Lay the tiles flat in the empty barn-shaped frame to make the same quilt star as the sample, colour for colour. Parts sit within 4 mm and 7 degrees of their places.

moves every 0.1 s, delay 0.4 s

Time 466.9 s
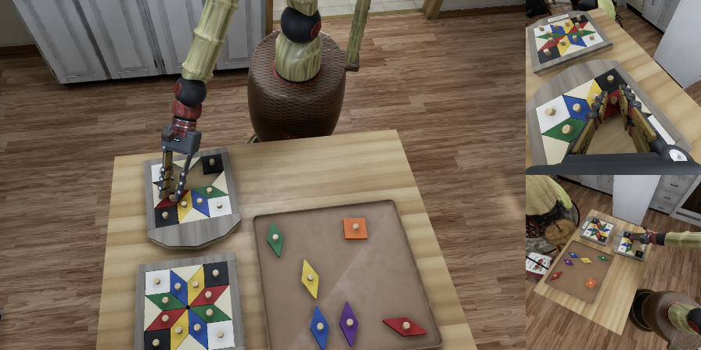C557 R437741393477570433405500532025e499617497

R505485500499498500515
R513476495497495501500
R524474491495491501500
R541474484492485502500
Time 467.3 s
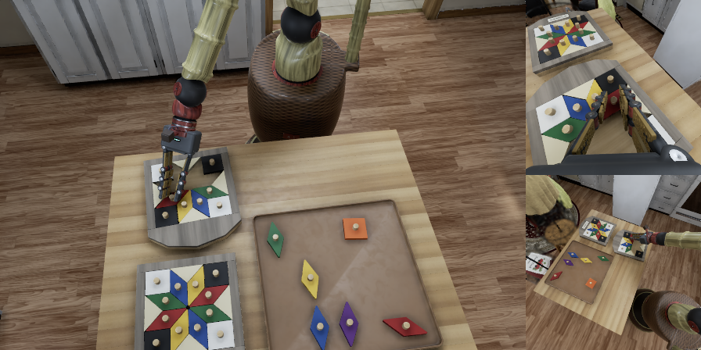C557 R437741393477570433405500532025e499617497

R555479478491479502500
R563487475492476501500
R565493473495474499500
R566500473498474499500
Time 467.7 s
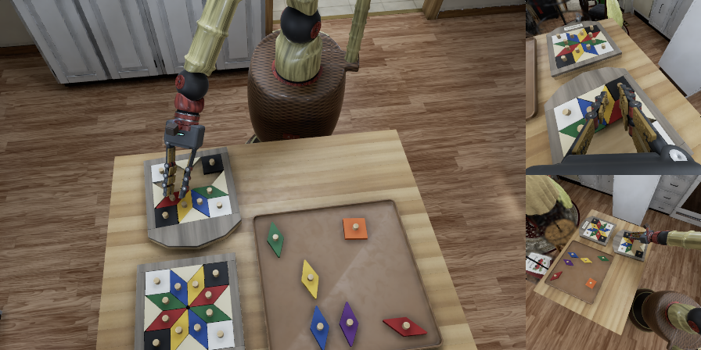C557 R446731390485566426402500520031e504614501

R567504474501475500500
R567507475504476501500
R565510477507477501500
R555512479507480502500
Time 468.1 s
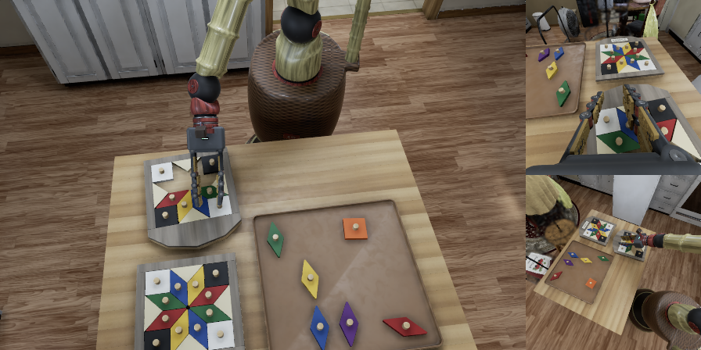C557 R468728380507560420400500491040e506614499

R544513484506485503500
R531511489504490502500
R522508493503494501500
R513506496
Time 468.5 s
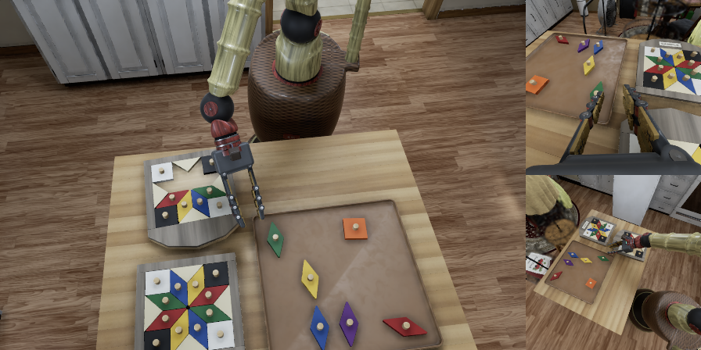C557 R494732370530565431408500460040e507616489

R507504498500498500500
R502502500500499500500
hold
R500498501
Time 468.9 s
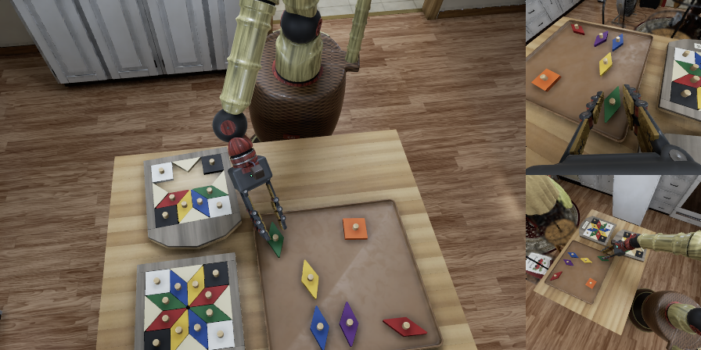C557 R506737365537570439414500449040e509618481

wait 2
R500504501500500500483
R500509501
R500512502
R499509501
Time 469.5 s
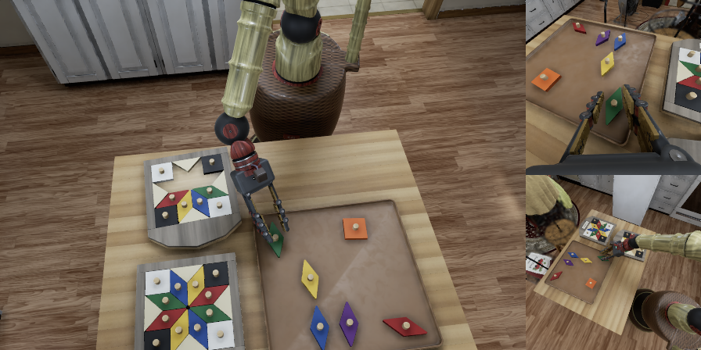C557 R507738365537570440415500448040e509619480

R499506501
R500503501
hold
hold
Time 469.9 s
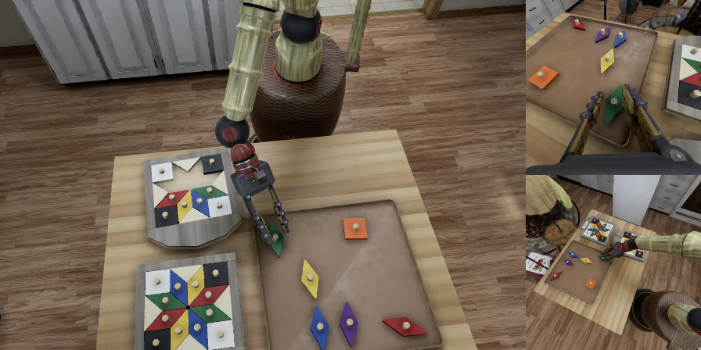C557 R507741365537571440415500448038e508620478

hold
R500499501500500500477
hold
hold
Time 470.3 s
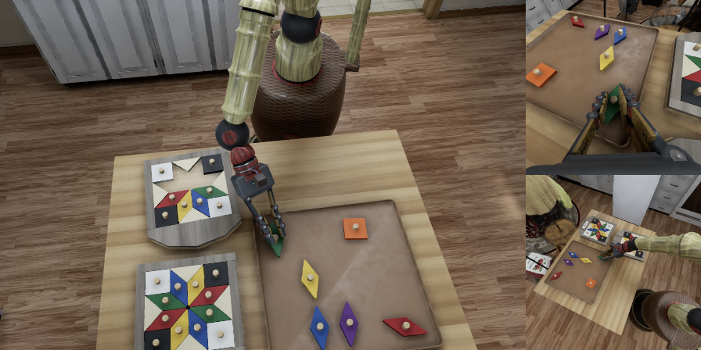C557 R507743365537571440415500448023e508621477

hold
hold
hold
hold
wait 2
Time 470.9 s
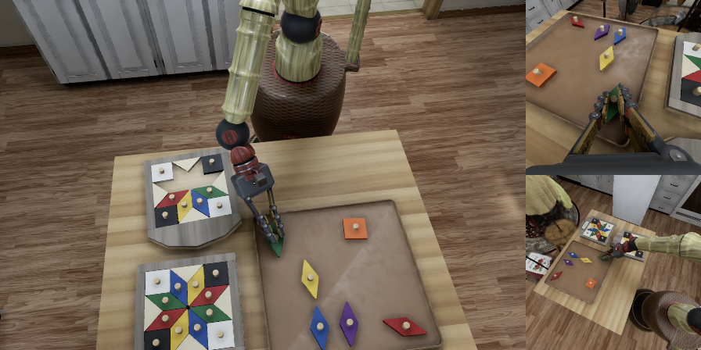C557 R507743365537570439415500448014e508621478

hold
hold
hold
hold
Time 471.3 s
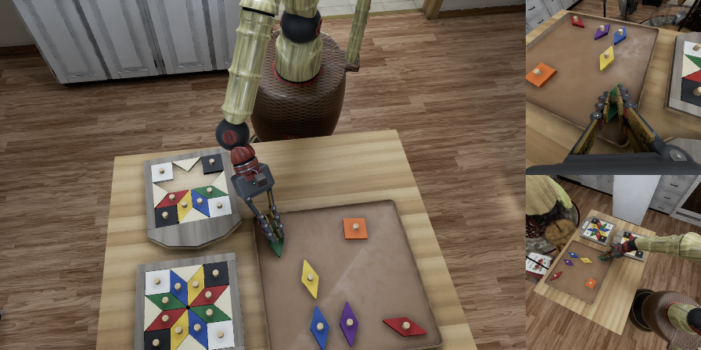C557 R507743365537571440415500448013e508621477

hold
R499499501
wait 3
R499492501500501500500
R497485502499503500500
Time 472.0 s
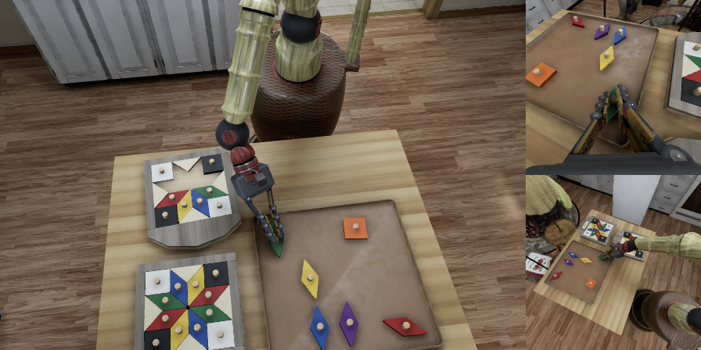C557 R507743365537570440415500448013e507622477

R491477505498507499500
R485474510497512499500
R477474513496518498500
R471477516496522498500
R467482517496525499500
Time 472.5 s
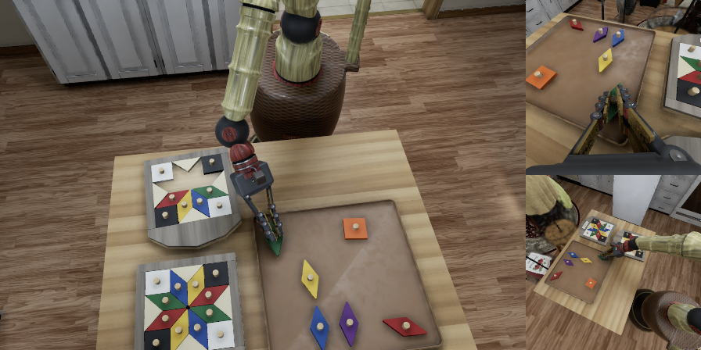C557 R506740365536570438413500450013e508620479

R467486517496526500500
R467490518497526500500
R468492518498526500500e513504523
R471495516499523500500
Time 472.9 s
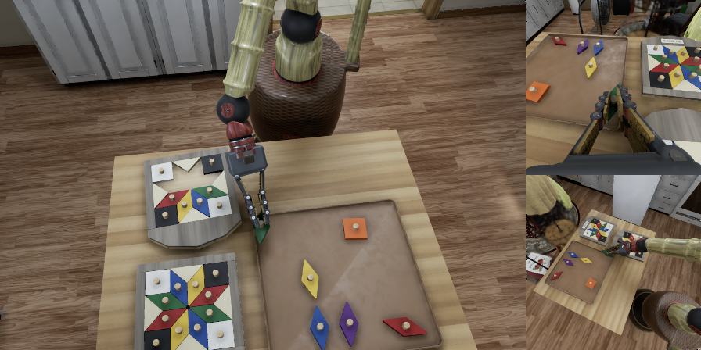C557 R496731370520566427403500474013e511615490

R476497514499520501500
R478496512499518501500
R482496512500515500500
R484497510500513500500
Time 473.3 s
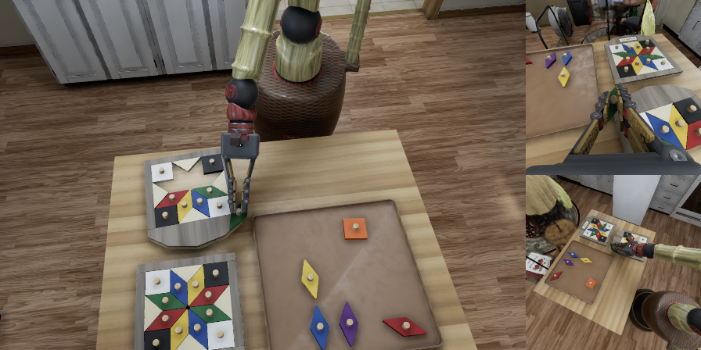C557 R483727377493562422400500509013e516614502

R485498508500512500500
R486499509500512500500
R483498511500514500500
R476499514501519500500e504529508
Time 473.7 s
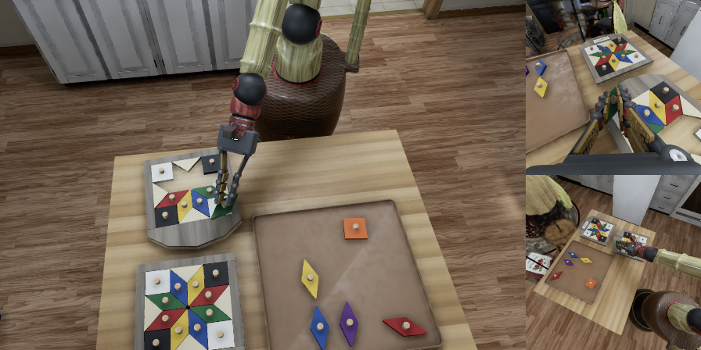C557 R474727382475562425405500532013e521622512

R469500517501523500500e500512496
R466500518501526500500e497502488
R466501519501527499500e496501484
R467502520502527499500
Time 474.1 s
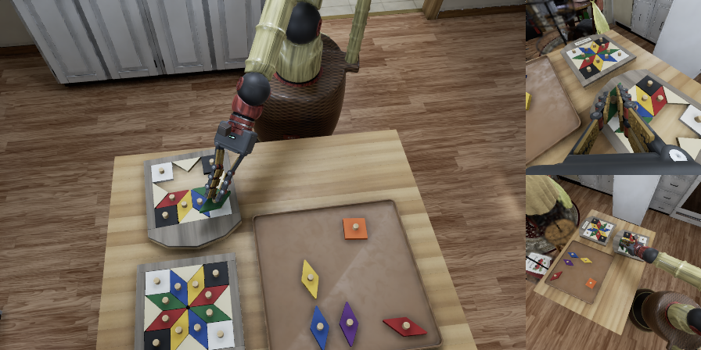C557 R466727386460563433415501552013e526642523

R467503520502526498500
R468506520503526497500
R469506519502525497500
R474507516502522497500
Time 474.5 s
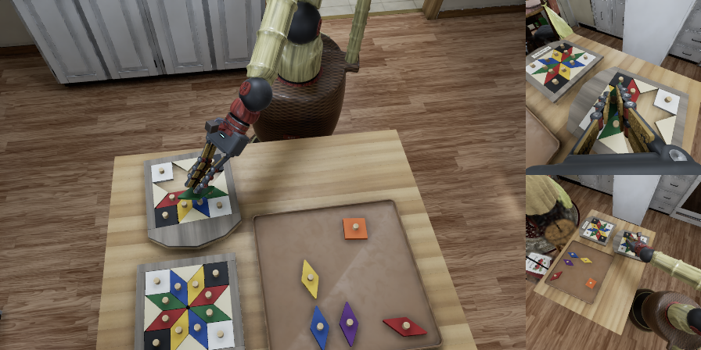C557 R455728393442564450435501576013e525643520

R480507513501517498500
R486506509501512498500
R490505507501508499500
R494504504500505499500
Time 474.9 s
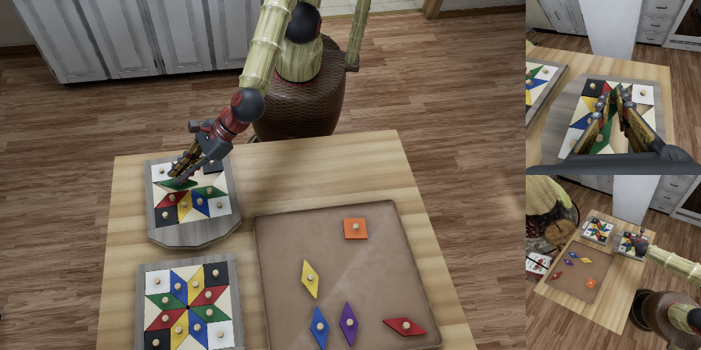C557 R441731401431568477468500595013e521644509

R497504503
hold
hold
R501499501500500500500
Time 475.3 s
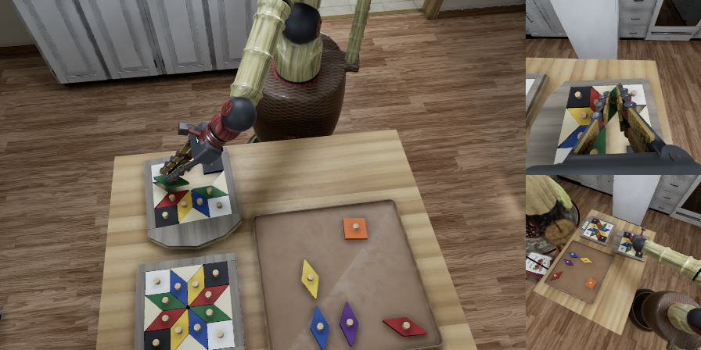C557 R436733403430570486480499598013e519645504

hold
hold
hold
R500499500
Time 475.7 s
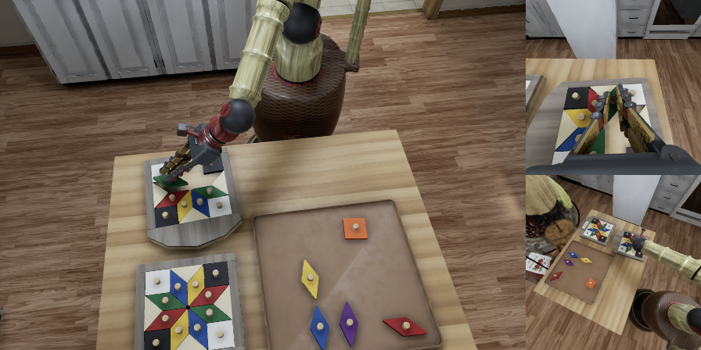C557 R436734404430570487481500598013e518645503

R499500499
R499502498
R500503499
R501504500
R501504501
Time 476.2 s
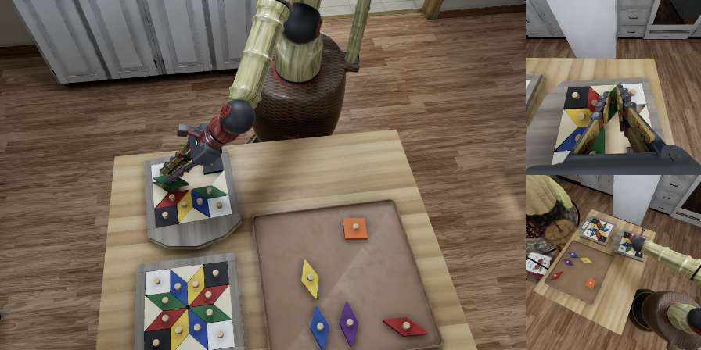C557 R436735404430570487481500598013e518645503

R500504501
R500503501
R500504502
R500504502
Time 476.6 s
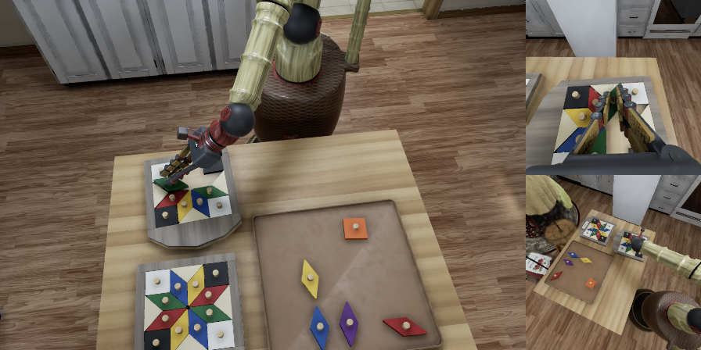C557 R436737403430570487481500598013e518646502

R500504501
R499503500
R498502500
R498501500
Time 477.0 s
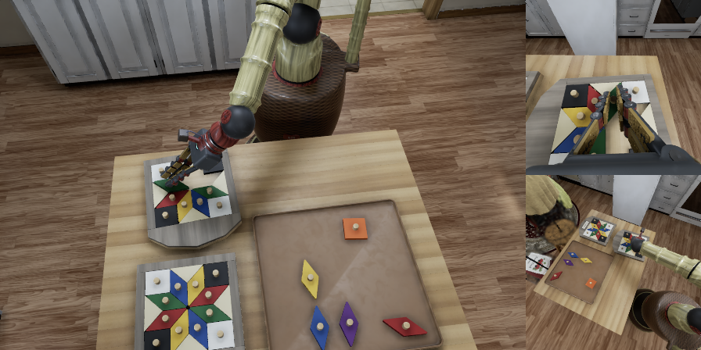C557 R436739403430570487481500598013e517647502

hold
R499499500
hold
hold
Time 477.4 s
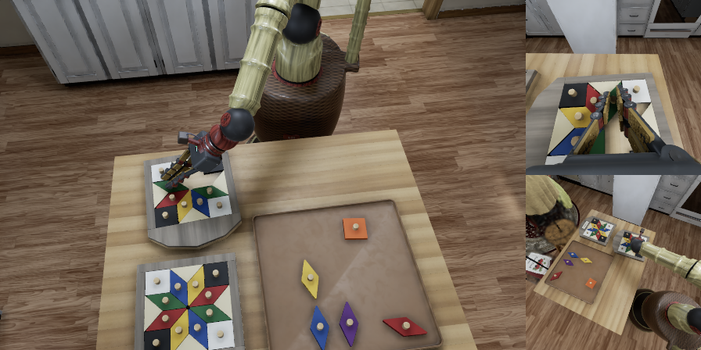C557 R435741403430570487481499598013e517648501

R499499500500500500512
hold
hold
hold
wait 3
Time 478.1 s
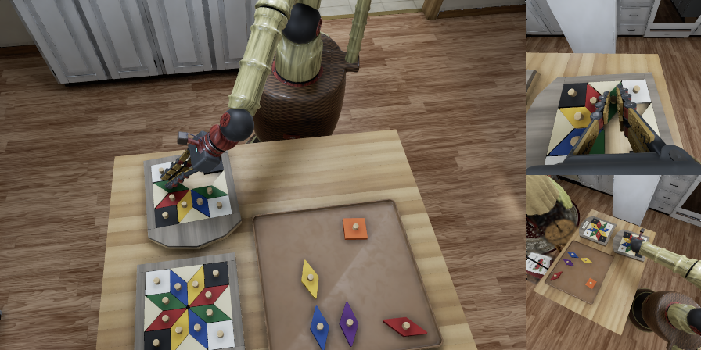C557 R435741403430571487481499598013e517648500

hold
hold
hold
R501493500
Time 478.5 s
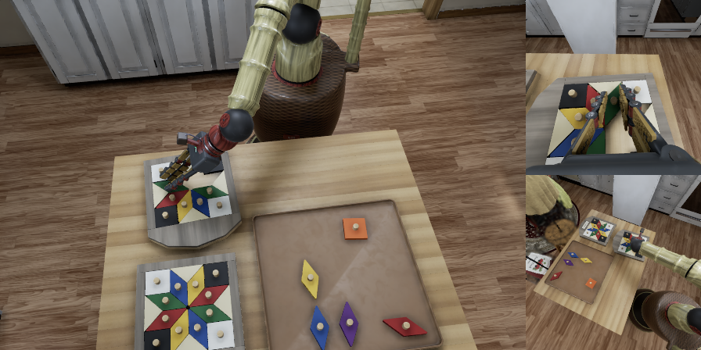C557 R435741402430570487481499598025e517648500

R504485499500500500515
R511476494499499502500
R521472488499497503500
R536471478499495504500
R548473470499493505500
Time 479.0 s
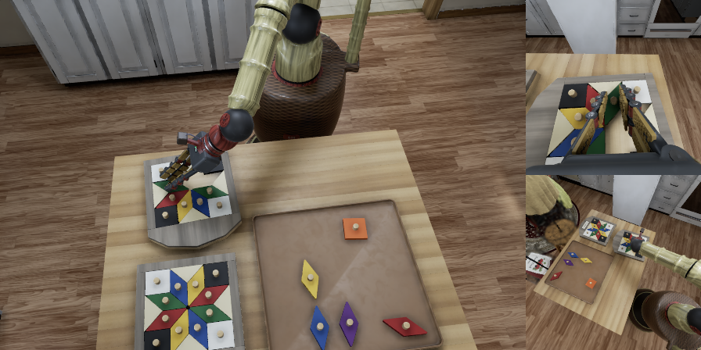C557 R435741403430570487481499598025e517648500

R556480465498492505500
R558485464498491505500
R559490464498491505500
R559492463498491504500
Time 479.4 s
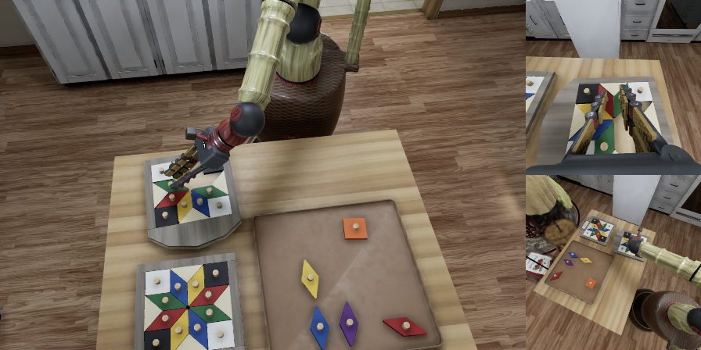C557 R446729396428567483476500597032e521644501

R559495463499491503500
R558497463499491502500
R558499463499491502500
R558500464498491501500
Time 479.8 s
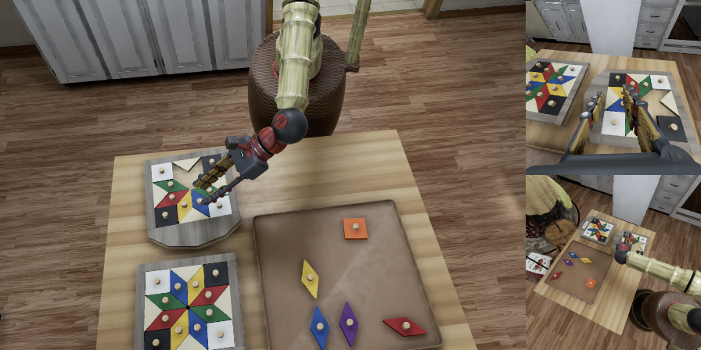C557 R466724383426562474466499594040e526644498

R559500464499491500500
R558501464499490499500
R558503463500490499500
R558504464500491499500
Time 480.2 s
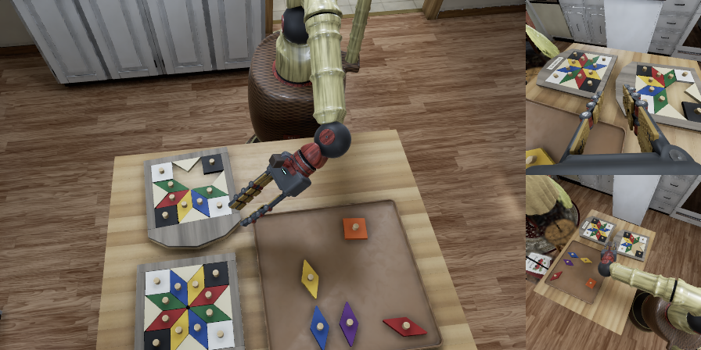C557 R490723367427558465456499590040e532646490

R559504463500491498500
R559505464501490497500
R558506464501490497500
R557506464502491497500
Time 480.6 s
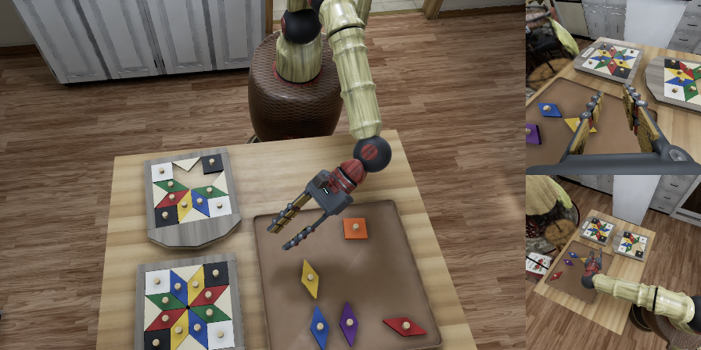C557 R517725350432558455444499583040e543651477

R557508464502491496500
R558508464502491496500
R557510464503491496500
R556510465503491496500
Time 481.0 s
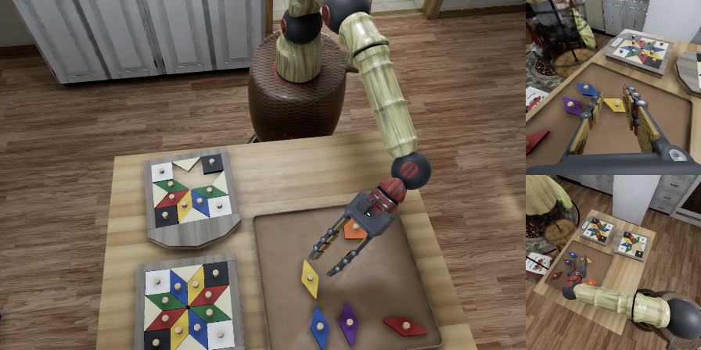C557 R539727337439560449436499576040e549655468

R548511470503492496500
R539509476502494496500
R526507483501495497500
R518505489501497498500
